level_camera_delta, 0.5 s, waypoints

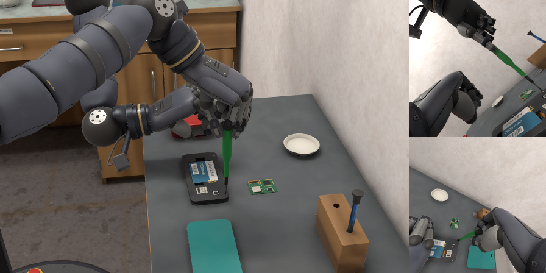R 34 467 715, 2 100 -3, 99 -3 -15, 2, tips 17 35 124, 17 59 125, 6 45 63, -10 43 56, -22 42 50. L 32 530 831, 85 49 19, -51 86 6, 0, tips 21 -44 80, 18 -48 125, 6 -43 74, -10 -40 67, -22 -39 60. Base. Camera 1489, 0 56 83, 100 1 0

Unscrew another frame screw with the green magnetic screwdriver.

R501504500500424501498t503526489i504475488m500500500r500499500l500500500 L501500500t500500499i500500500m500500500r500500500l500500500 B500500500
